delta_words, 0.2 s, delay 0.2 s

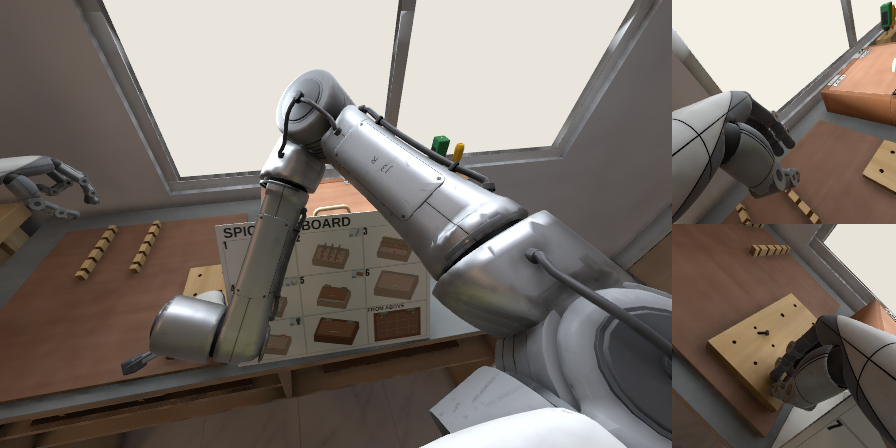R -255 546 267, 0 100 0, -41 0 91, 0, tips 17 41 134, 26 58 136, 6 56 135, -11 44 68. L -521 329 431, 25 96 15, -29 22 -93, 24, tips 15 -30 134, 26 -70 135, 6 -70 136, -11 -44 71. Base. Head -30 41. Camera 590, 0 66 75, 100 0 0

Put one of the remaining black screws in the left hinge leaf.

R up 4 open 1t500503499i499498499m500499500r500500500 L right 0 close 1t500500500r500500500 B500500500
